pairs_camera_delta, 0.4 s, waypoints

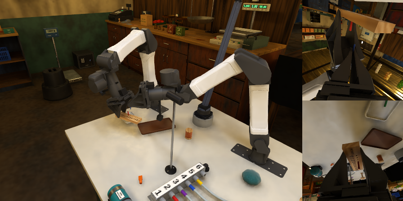R -140 60 920, 37 89 26, 58 -45 68, 34. L -87 20 857, -98 8 16, -10 49 -87, 3. Camera 1394, -1 -88 -48

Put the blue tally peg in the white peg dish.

R: position x=-1 y=+2 z=+1 grip=-9 | L: position x=-1 y=-19 z=-12 rotation rx=+1.0 ry=+2.0 rz=+5.8 grip=-3
